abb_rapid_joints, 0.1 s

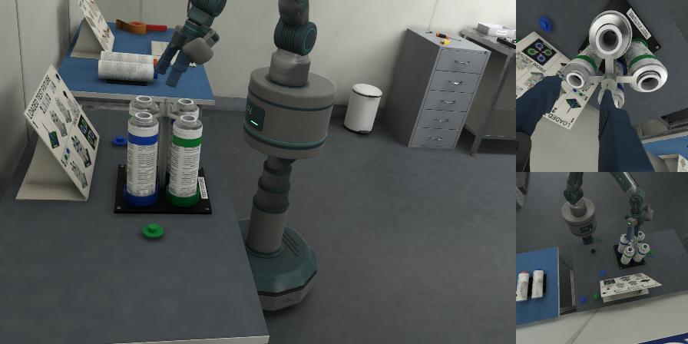R joints -28 25 100 -18 36 32, 600 254 1110, 37 -1 -93, -14 99 -6, 64. Torso joints 254. Base. Camera 1080 1515 1584, -48 -74 -48, -87 47 15
MoveAbsJ [-28.1,25.5,100.2,-17.9,36.2,32.4], vmax, fine, tool0;
g_MoveTo 63.5;
Set_torso [253.7];
Set_base [0.0,0.0,0.0];

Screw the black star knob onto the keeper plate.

MoveAbsJ [-25.5,21.3,107.6,-16.4,35.2,23.5], vmax, fine, tool0;
Set_base [0.0,-0.1,0.0];
